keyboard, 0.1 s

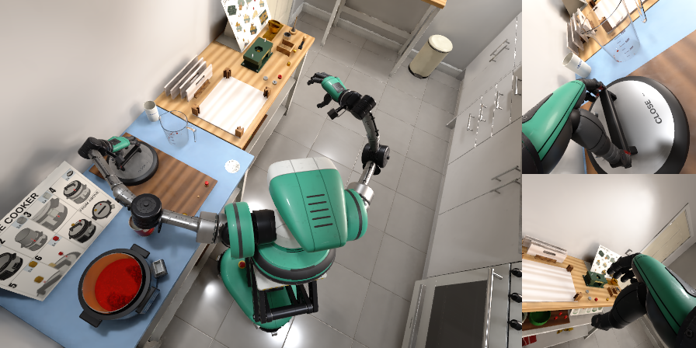R 307 761 749, -26 86 43, -45 -50 74, 77, tips 15 1 124, 21 92 126, 4 93 125, -13 93 121, -27 93 108. L -446 1100 616, 0 100 -1, -41 -1 -91, 96, tips 16 18 120, 22 -115 119, 3 -115 120, -12 -109 121, -29 -106 101. Base. Camera 1986, 11 88 45, 99 -13 0

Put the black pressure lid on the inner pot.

R> x1 L> d1 r15 s7
